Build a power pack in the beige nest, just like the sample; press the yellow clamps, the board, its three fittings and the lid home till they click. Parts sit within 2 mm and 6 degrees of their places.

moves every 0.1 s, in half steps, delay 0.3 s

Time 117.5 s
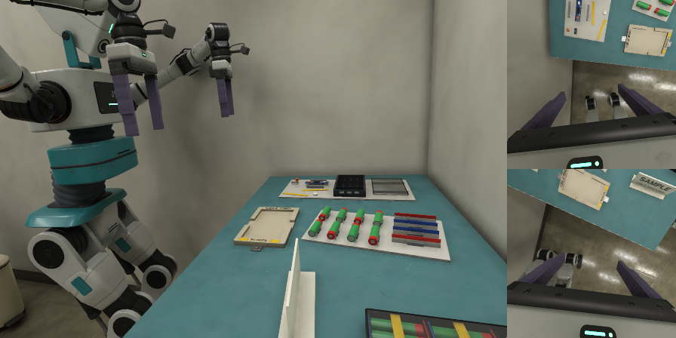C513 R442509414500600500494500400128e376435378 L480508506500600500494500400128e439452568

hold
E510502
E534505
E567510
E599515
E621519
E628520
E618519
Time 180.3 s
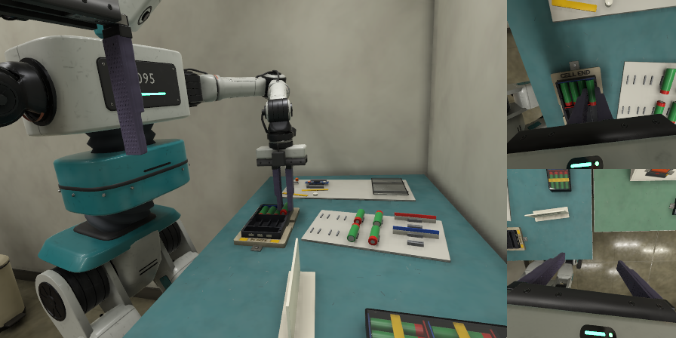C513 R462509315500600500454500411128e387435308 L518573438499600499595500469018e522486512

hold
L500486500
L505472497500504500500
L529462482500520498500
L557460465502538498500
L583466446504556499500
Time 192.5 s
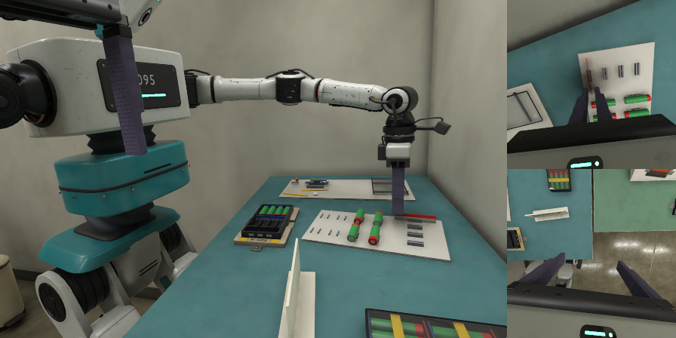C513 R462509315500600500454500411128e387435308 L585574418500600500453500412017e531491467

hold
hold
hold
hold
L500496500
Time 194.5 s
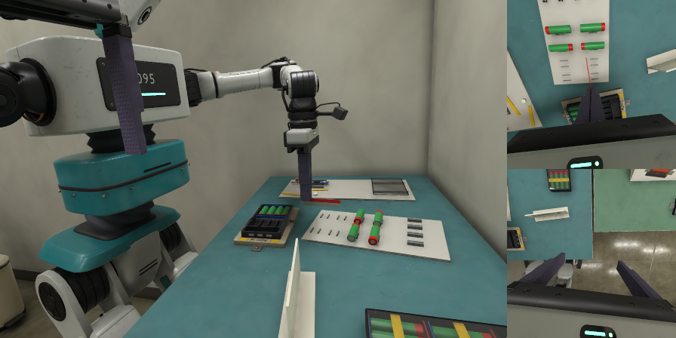C513 R462509315500600500454500411128e387435308 L526560418498600501462500408001e529480491

L406520500501494504500
L434522500501496504500
L461520502501496504500
L482514500
L494508501
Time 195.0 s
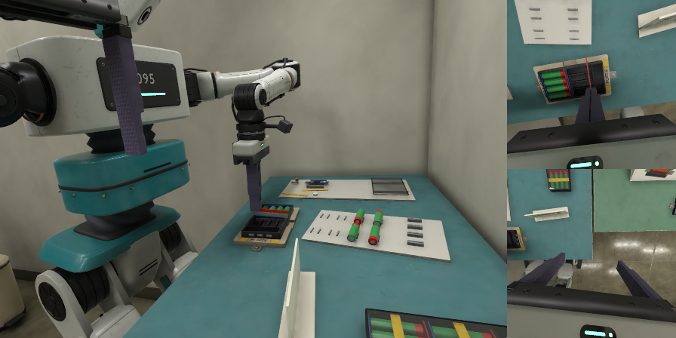C513 R462509315500600500454500411128e387435308 L495564418495600502468500405001e531482483

L498504500500500502500
L500502500
hold
hold
hold
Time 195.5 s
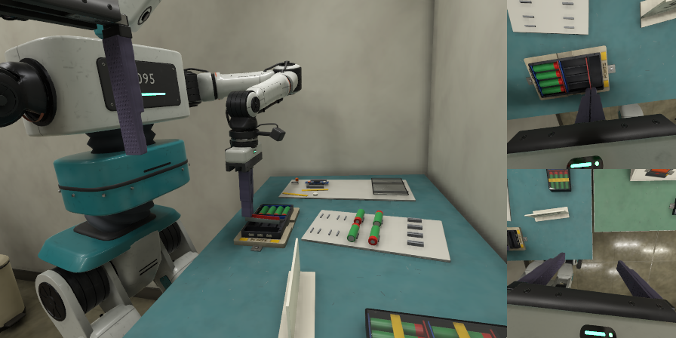C513 R462509315500600500454500411128e387435308 L493567418493600502469500405001e531484482

L500510500
L500516500
L502514500
hold
L500502498
L499502496
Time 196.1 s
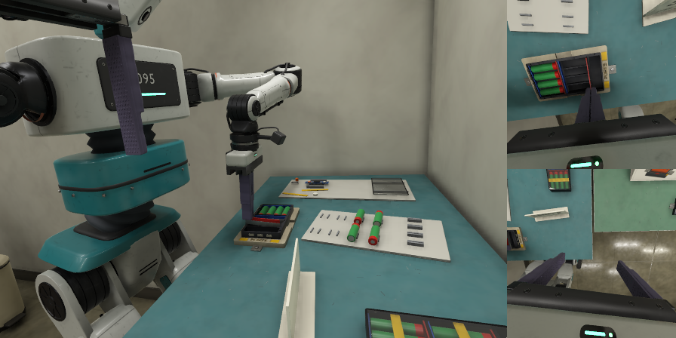C513 R462509315500600500454500411128e387435308 L493569418493600502469500405001e531485482

L501502496
L505500497500498498500
L505504497
L502506498499500496500
L500506500497500493500
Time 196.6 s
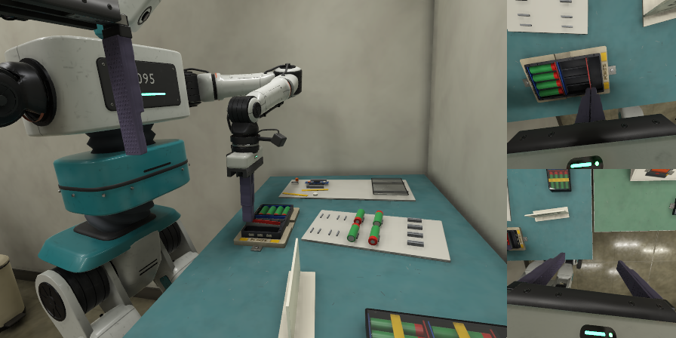C513 R462509315500600500454500411128e387435308 L493570418493600502469500405001e531486482

L500504500497500493500
L500504500497500493500
L500504500497500495500
L500508502
L500510502500500498500
